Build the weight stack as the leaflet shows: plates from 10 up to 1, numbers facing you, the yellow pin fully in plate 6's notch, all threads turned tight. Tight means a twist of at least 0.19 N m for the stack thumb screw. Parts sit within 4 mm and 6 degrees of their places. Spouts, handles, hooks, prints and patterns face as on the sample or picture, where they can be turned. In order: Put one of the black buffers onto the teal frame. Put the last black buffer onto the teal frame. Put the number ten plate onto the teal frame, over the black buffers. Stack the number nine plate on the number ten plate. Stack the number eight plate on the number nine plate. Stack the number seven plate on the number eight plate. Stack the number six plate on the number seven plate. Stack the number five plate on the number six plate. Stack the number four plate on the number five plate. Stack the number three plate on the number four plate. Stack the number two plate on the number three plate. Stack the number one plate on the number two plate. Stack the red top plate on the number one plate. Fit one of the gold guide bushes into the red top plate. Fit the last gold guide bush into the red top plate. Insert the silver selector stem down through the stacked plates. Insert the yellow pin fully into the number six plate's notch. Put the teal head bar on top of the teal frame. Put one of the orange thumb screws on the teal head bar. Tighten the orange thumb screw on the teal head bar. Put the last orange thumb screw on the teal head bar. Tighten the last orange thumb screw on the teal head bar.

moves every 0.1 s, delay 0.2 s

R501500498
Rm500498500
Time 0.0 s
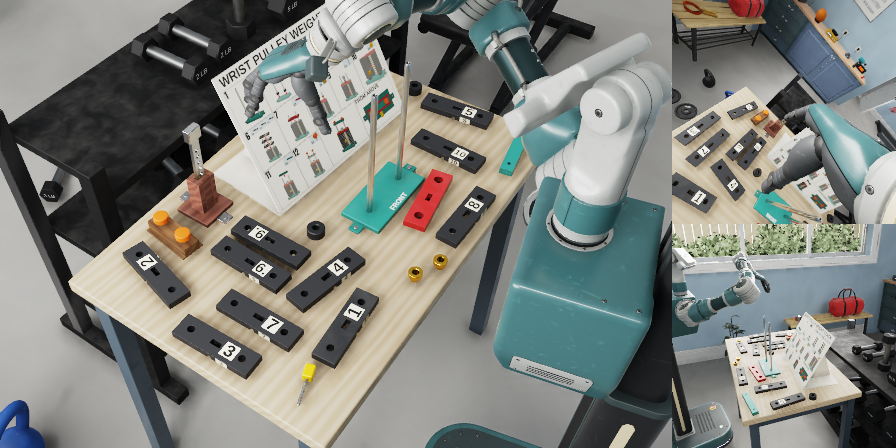C548 R481678461500600499407500537096t515488623i521606624m504606625r487607622l472604602e553657514

Ri498500500m500481499r500489501l500498501
R500499499i496500500m500456485r500458494l502476507
Ri495500500m502445462r502437467l506446496
Rm502460457r503450448l507439468
Ri498500500m502483470l505462455
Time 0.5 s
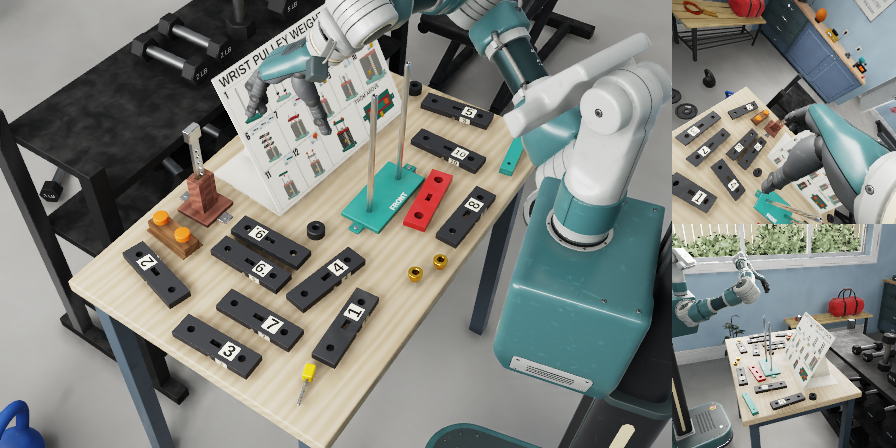C548 R481678461500600499407500537086t515488623i518605624m504571617r487576620l473588608e553657514

Rm501496487l501489465
Rm500499494l500500486
Rm500500495r500501495l501500495
R501498498l501501497
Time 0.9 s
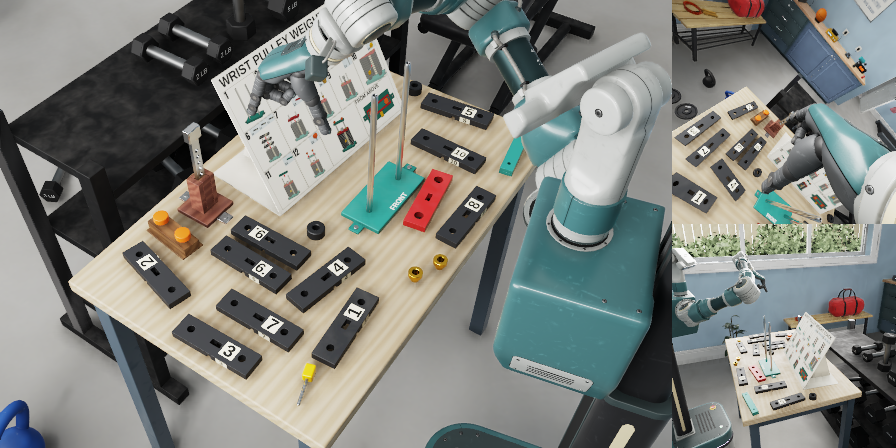C548 R481678461500600499407500537072t515488623i515605624m506544578r490539571l478538564e553657513

R501493498r500500498l501500499e501494501
R501486499r500500499l500501499e501487501
R501479499e501481501
R501475499e500479500
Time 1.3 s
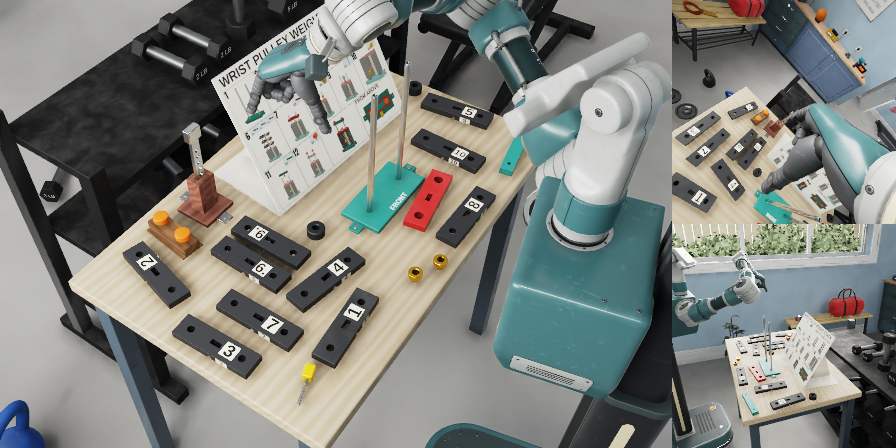C548 R481676461500600499407500537072t515488623i515605624m506544574r490540567l479538561e553655513

R500473498e500477500
R500475498e500477500
R501475498e501477500
R501478498e501480501
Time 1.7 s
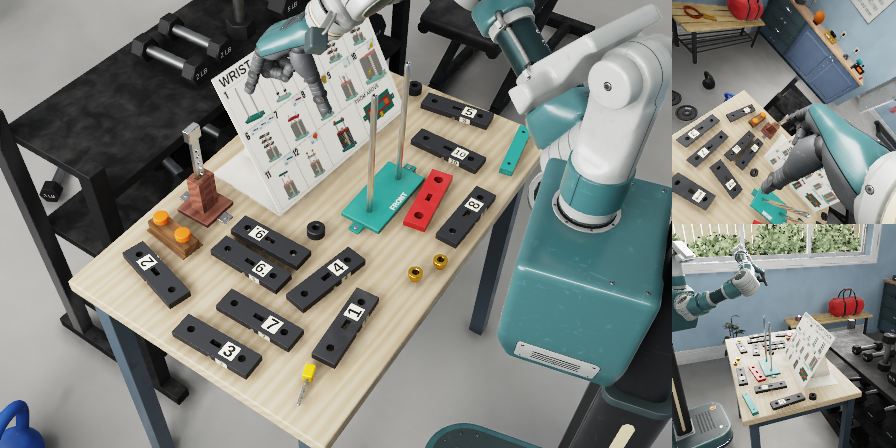C548 R481666461500600499407500537072t515488623i515606624m506544574r490540566l479539560e553645513

R501479498e500481501
R500480498e500481501
R500479499e501480501
R501479499e501480501
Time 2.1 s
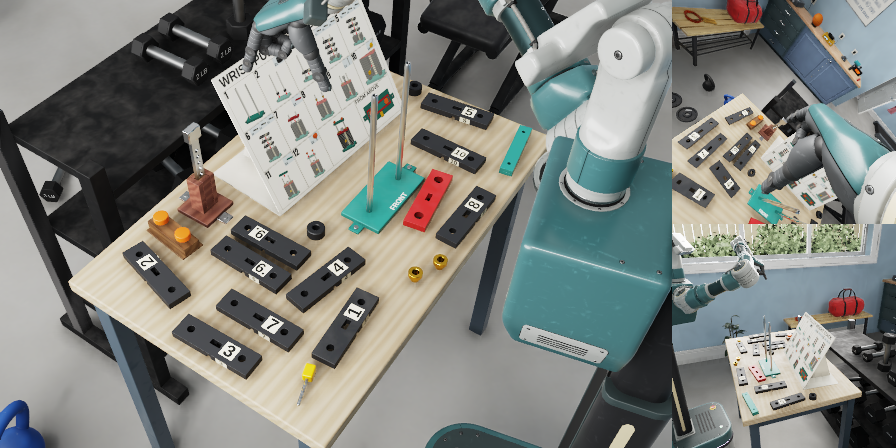C548 R481656461500600499407500537072t515488623i515606624m506544574r490540566l479539560e553636513

R501478498e501480501
R501479498e501480501
R501479498e501480501
R501482498e501481502
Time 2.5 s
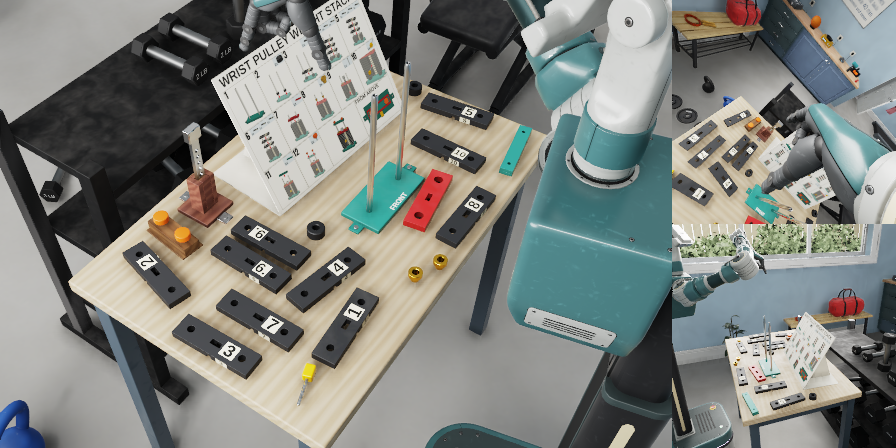C548 R481646461500600499407500537072t515488623i515606624m506544574r490540566l479539560e553627513

R501488498e501485502
R500495499
hold
R501499499
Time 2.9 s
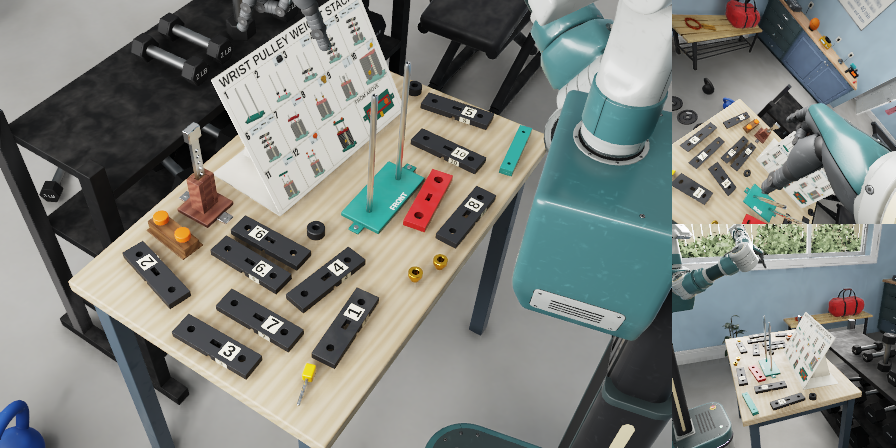C548 R481641461499600499407500537072t515488623i515606624m506544574r490540566l479539560e553620514

hold
hold
hold
B496495496
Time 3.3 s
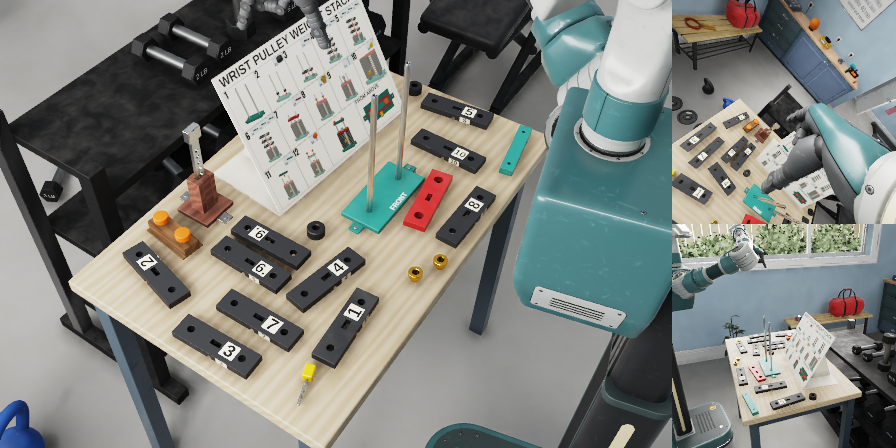C548 R481641461500600499407500537072t515488623i515606624m506544574r490540566l479539560e553621514

B490486490
B482475482
B475465476
B469458470
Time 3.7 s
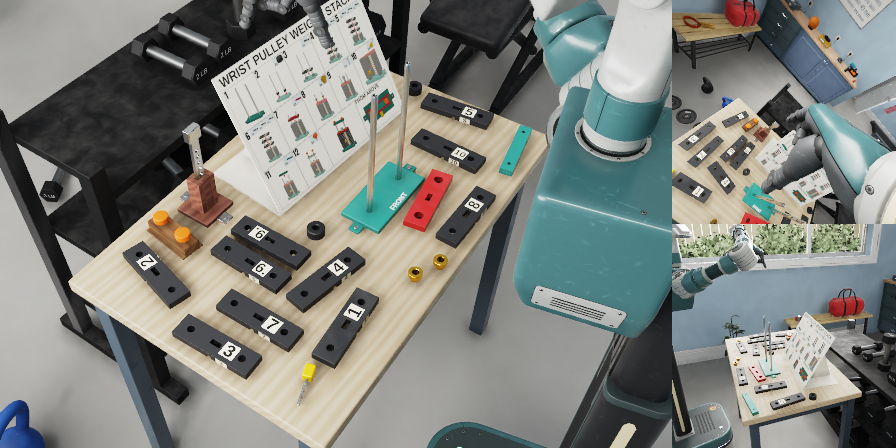C548 R487641467500600500408500540072t515488623i515606624m506544574r490540566l479539560e562621518

B466454467
B465452466
B465453467
B467456468
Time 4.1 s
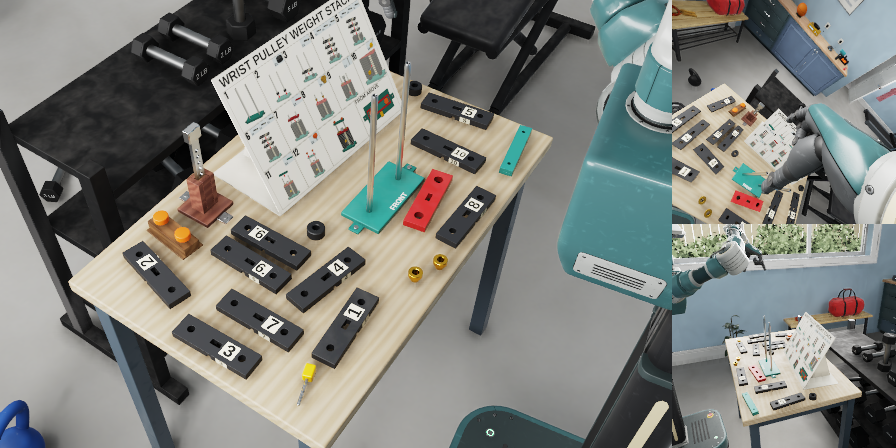C548 R515641489499600499412500548072t515488623i515606624m506544574r490540566l479539560e593621532

B471461471
B476467476
B482476483
B490486490
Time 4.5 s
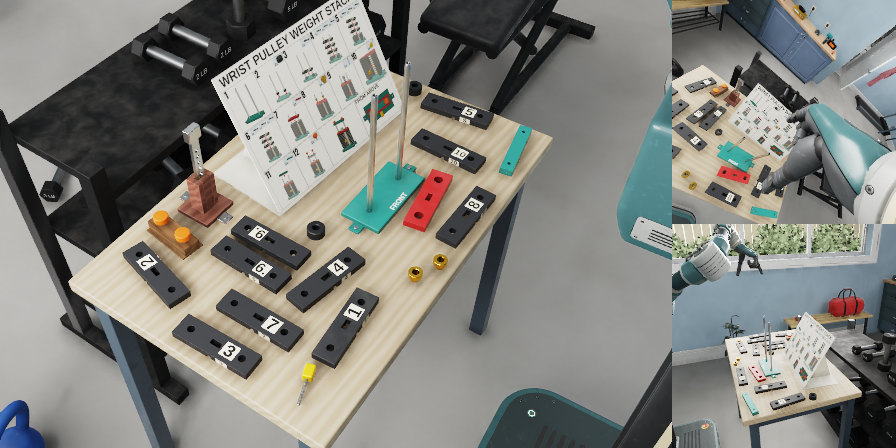C548 R539641504499600499416500555072t515488623i515606624m506544574r490540566l479539560e622620541

hold
hold
hold
hold
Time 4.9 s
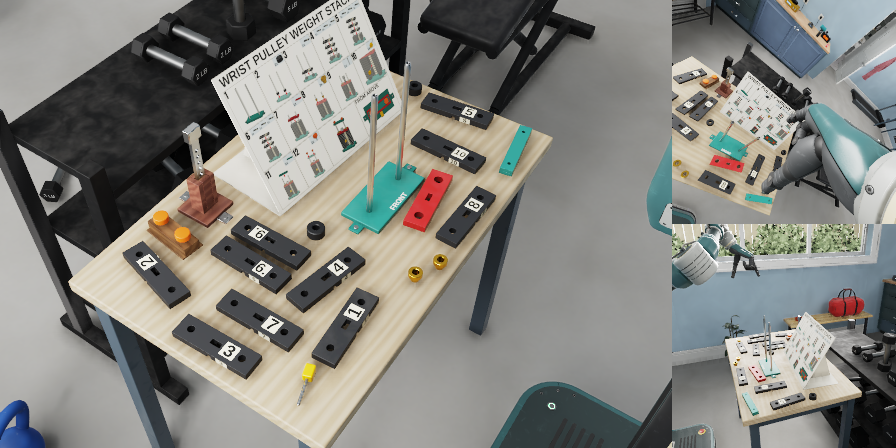C548 R546641508499600499418500557072t515488623i515606624m506544574r490540566l479539560e628620543

hold
hold
hold
hold
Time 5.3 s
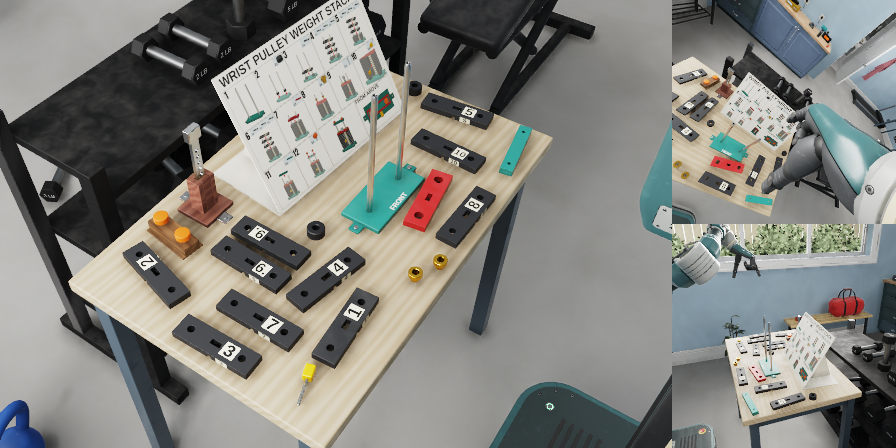C548 R546641508499600499418500557072t515488623i515606624m506544574r490540566l479539560e628621543

R490513496499501500500t500502500i500499500
R481527494499502501500t500507502i500493502
R473539491498503502500t500512501i500488501
R469542489498503502500t500515501i500485501
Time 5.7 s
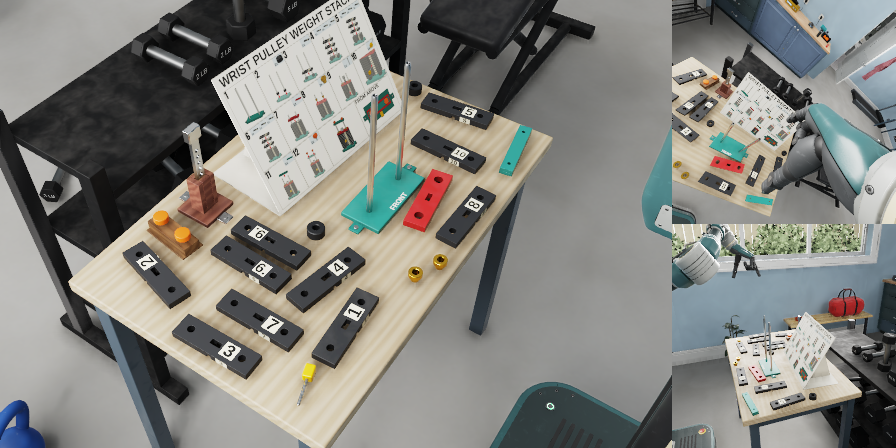C548 R544645508499600499418500558070t515489623i515604624m506544574r490540566l479539560e625623543

R467544487498503502500i500488500
R466543486498504502500t500510500i500489500e471515494
R466542485498504502500t500509500i500495500e470515492
R466541485498503502500t500504500i500495500e470518491
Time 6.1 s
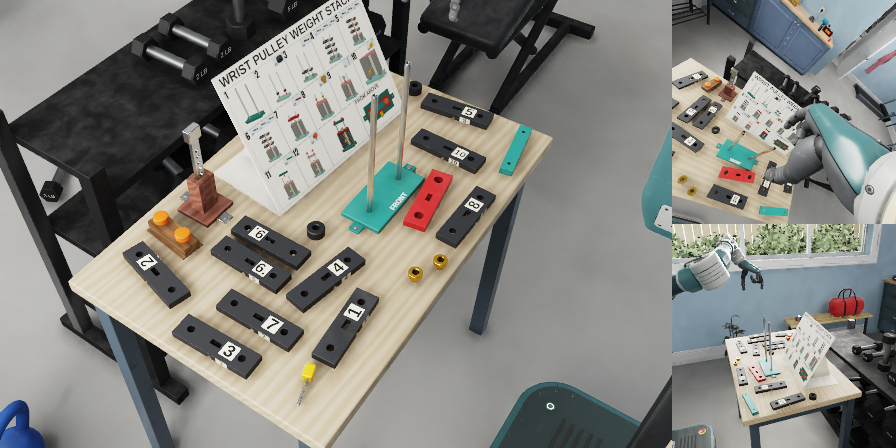C548 R528665503497600495422500562044t515506625i515586626m506544574r490540566l479539560e614629542

R466542485498504503500t500503500e470521490
R467542485498504503500t500499500i500499500e470522488
R468543484498504503500t500510499i500489499m500500499r500500498l500500499e471524487
R468543484497505503500t500500499i500499500m500500501r500500499e472524485
